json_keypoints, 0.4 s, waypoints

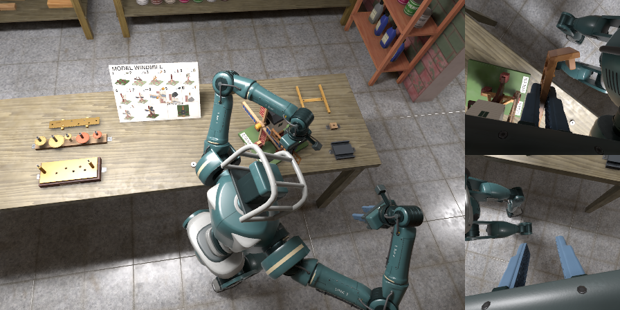R 343 -249 394, 1 40 -92, 100 -1 1, 38. L 295 80 383, 0 -7 -100, -100 0 0, 9. Base. Camera -296 -225 1472, 32 34 -88, 81 -58 7
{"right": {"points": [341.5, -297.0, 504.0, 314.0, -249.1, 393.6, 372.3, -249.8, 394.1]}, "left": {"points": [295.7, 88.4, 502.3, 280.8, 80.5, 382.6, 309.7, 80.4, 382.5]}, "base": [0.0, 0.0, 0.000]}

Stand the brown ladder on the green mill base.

{"right": {"points": [341.9, -296.9, 504.0, 314.2, -249.1, 393.5, 372.5, -249.7, 394.0]}, "left": {"points": [295.9, 88.6, 502.2, 285.3, 80.5, 382.5, 305.6, 80.4, 382.5]}, "base": [-13.0, 25.1, -0.198]}
